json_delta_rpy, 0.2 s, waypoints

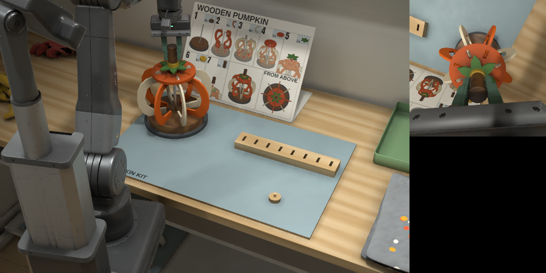R 536 -72 242, 0 0 -100, -20 98 0, 27. Camera -962 -487 1137, 77 17 -61, 20 -98 -2

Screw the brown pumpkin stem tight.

{"arm": {"position": {"x": -0.3, "y": -0.1, "z": -0.6}, "grip": 0.35}}
